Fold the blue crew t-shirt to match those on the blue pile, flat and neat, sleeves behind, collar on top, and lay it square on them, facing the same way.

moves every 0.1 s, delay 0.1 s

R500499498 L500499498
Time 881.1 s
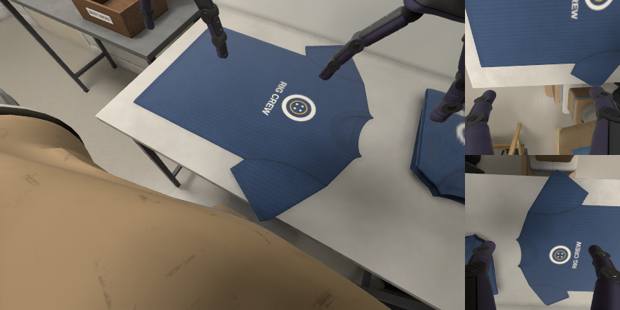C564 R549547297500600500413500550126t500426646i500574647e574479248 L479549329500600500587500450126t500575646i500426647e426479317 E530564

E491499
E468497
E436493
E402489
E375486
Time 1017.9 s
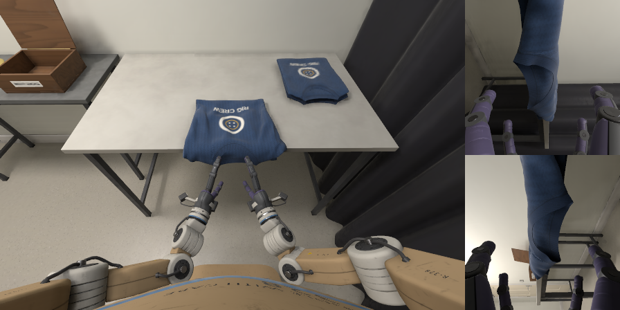C553 R512643338466503594500600496126t500426646i500574647e570602261 L489643338534503594500400504126t500575646i500426647e430606252 E500553

R503497522 L501498521
R504497524 L502497524
R504497525 L503497526
R503497523 L502496523
R501496519 L500496519
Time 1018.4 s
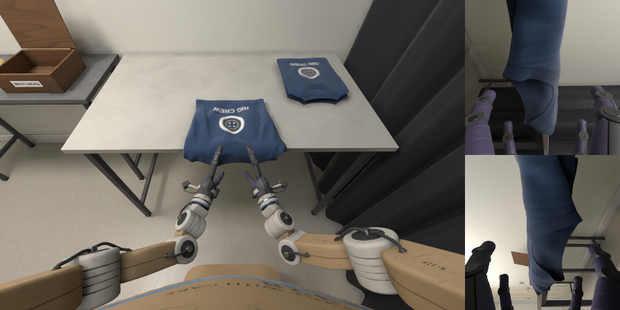C553 R514643350466503594500600497126t500426646i500574647e567600265 L490643350534503594500400503126t500575646i500426647e436603258 E500553

R500496514 L499497514
R500496512 L500496512
R500497511 L500497510
R500497509 L500496510
R500497506 L500497506
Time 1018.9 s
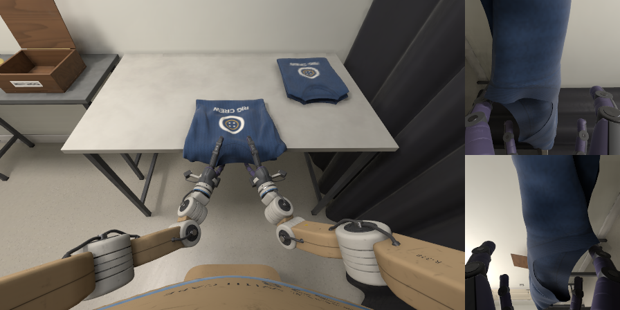C553 R515642358466503594500600497126t500426646i500574647e563598267 L490642358534503594500400504126t500575646i500426647e441601262 E500553

hold
hold
hold
hold
Rt500501500i500499500 Lt500499500i500502500
R500496499t500513500i500488500 L500497499t500488500i500512500
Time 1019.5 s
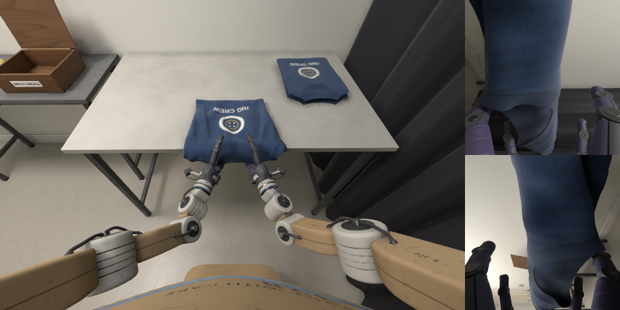C553 R515642360466503594500600496126t500426646i500574647e561598268 L490642360534503594500400504126t500575646i500426647e442600263 E500553

R500495498 L500495499
R500494498t500511500i500489500 L499493499t500490499i500511499
R499493498t500507500i500489500 L499493499t500493499i500511499
R500493499t500505500i500489500 L500493499t500494500i500511500
R500494499t500504500i500489500 L500494498t500494500i500511500
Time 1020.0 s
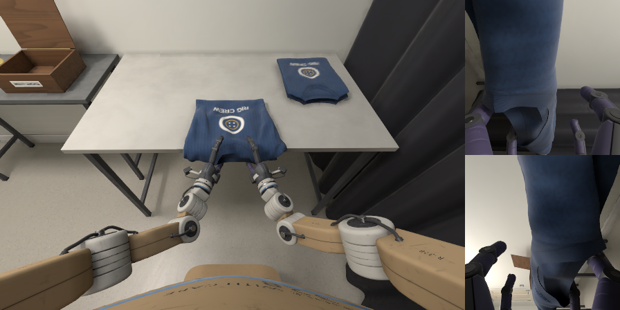C553 R514640360466503594500600496097t500442646i500556647e565598269 L490640360534504594500400504099t500559646i500444646e439600264 E500553

Rt500505500i500496500 Lt500494500i500506500
Rt500507500i500496500 Lt500493500i500504500
Rt500499500i500495500 L500498499t500499500i500502500
Rt500510500i500478498 Lt500495501i500516500
Rt500503500i500499500 Lt500497500i500501500
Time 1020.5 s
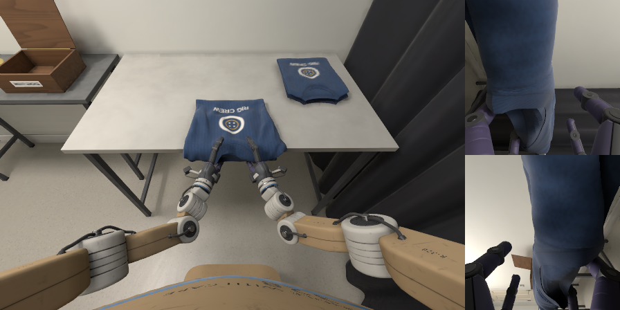C553 R514639360466503594500600496082t500449646i500548647e566597270 L490639360534503594500400504083t500551646i500452646e437600264 E500553

Rt500502500i500499500 Lt500498500i500502500
Rt500499500i500510500 Lt500499500i500493500
Lt500499500i500496500
hold
R500497497 L500498498e499501497
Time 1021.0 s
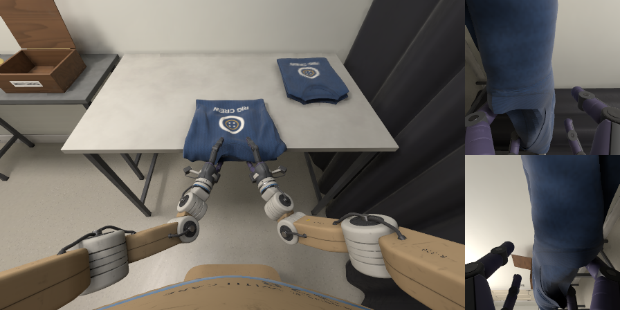C553 R514639360466503594500600496077t500452646i500546647e566597270 L490639360534503594500400504078t500548646i500454647e437600264 E500553

R500497496 L500497496e497502496
R500497495 L499497494e495502497
R500496494 L499497493e495501497
R500496493 L500496494
R500496494 L500496495
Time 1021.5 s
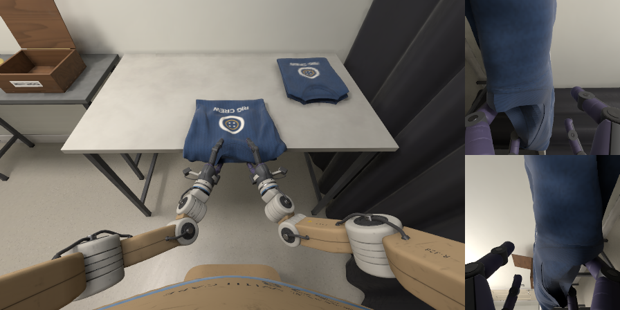C553 R514638358466503594500600496078t500452646i500547646e568597270 L490638358534504594500400504078t500548646i500453647e435602262 E500553

hold
hold
hold
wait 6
R500498498t500512500i500488500 L500498498t500488500i500512500
hold
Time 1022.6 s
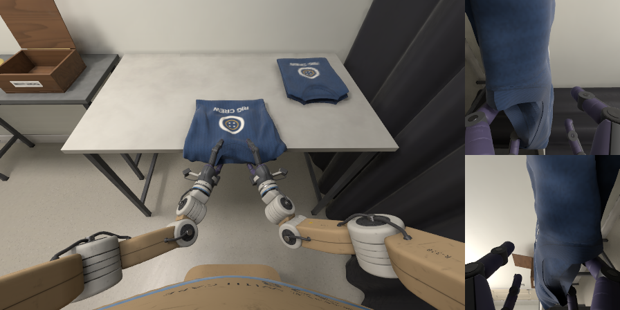C553 R514638357466503594500600496078t500452646i500547646e570597270 L490638357534503594500400504078t500548646i500453647e434602261 E500553

R500498497t500511499i500488500 L499498497t500489500i500512500
R500498497t500512499i500488500 L499498497t500488500i500512500
R500498497t500512500i500488500 L500498497t500488500i500512500
Rt500511500i500488500 Lt500489500i500512500
Rt500507498i500488497 L500498498t500491498i500513497
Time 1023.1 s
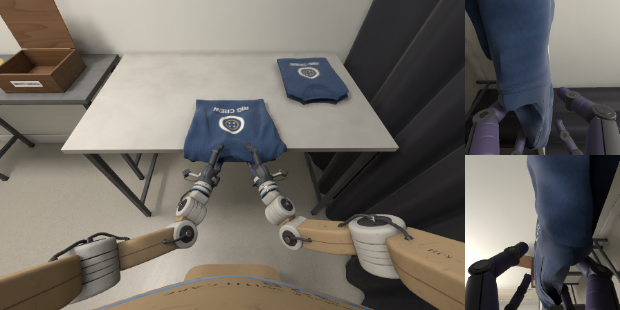C553 R514638356466503594500600496036t500474646i500527647e570597270 L490638356534503594500400504037t500526646i500473647e433602261 E500553

Rt500503500i500496500 Lt500497500i500504500
Rt500508498i500488497 Lt500490497i500513496
Rt500517494i500477490 Lt500501501i500498501
Rt500503500i500495499 Li500497501
Rt500492503i500511504
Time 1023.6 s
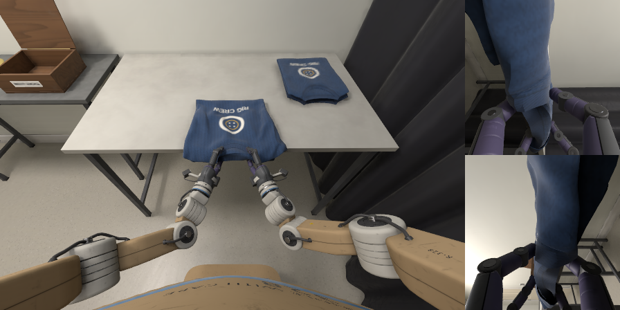C553 R514638356466503594500600496002t500489642i500508641e570597270 L490638356534503594500400504019t500518645i500483645e433602261 E500553

Rt500488504i500516506 Lt500502500
Rt500493502i500510503
Rt500498500i500503500
Rt500501500
Ri500499500
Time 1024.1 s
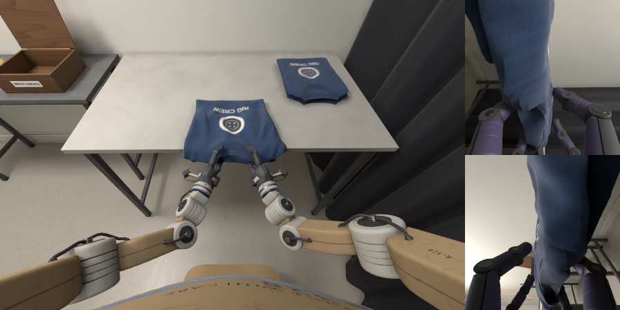C553 R514638356466503594500600496028t500478646i500522647e570597270 L490638356534503594500400504026t500522646i500479646e433602261 E500553

hold
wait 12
R500499498t500506500i500494500 L500499498t500495500i500505500
R500499497
R500499497t500506500i500494500 L500500497t500495500i500505500
R500499497t500506500i500494500 Lt500495500i500505500
